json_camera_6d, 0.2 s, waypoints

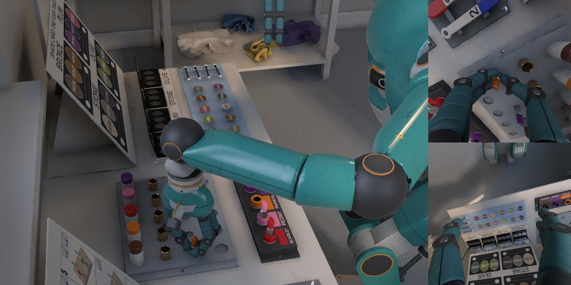R 124 -262 1282, 0 80 60, 0 60 -80, 126, tips 0 -75 146, 12 74 147, -12 74 147. L -41 185 1066, 4 81 59, -94 -17 28, 3, tips 0 9 145, 12 -9 147, -12 -13 146. Camera 816, 0 -80 -60
{"right": {"position": [0.124, -0.262, 1.282], "rotation": [1.000, 0.001, 0.006, 0.004, 0.601, -0.799], "gripper": 0.126, "thumb": [0.000, -0.075, 0.146], "index": [0.012, 0.074, 0.147], "middle": [-0.012, 0.074, 0.147]}, "left": {"position": [-0.041, 0.185, 1.066], "rotation": [-0.328, 0.566, -0.756, -0.944, -0.166, 0.285], "gripper": 0.003, "thumb": [0.000, 0.009, 0.145], "index": [0.012, -0.009, 0.147], "middle": [-0.012, -0.013, 0.146]}}

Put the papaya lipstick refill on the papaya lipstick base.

{"right": {"position": [0.124, -0.262, 1.282], "rotation": [1.000, 0.000, 0.006, 0.005, 0.601, -0.799], "gripper": 0.126, "thumb": [0.000, -0.075, 0.146], "index": [0.012, 0.074, 0.147], "middle": [-0.012, 0.074, 0.147]}, "left": {"position": [-0.039, 0.179, 1.064], "rotation": [-0.328, 0.566, -0.756, -0.944, -0.166, 0.285], "gripper": 0.000, "thumb": [0.000, 0.005, 0.144], "index": [0.012, -0.007, 0.146], "middle": [-0.012, -0.010, 0.146]}}
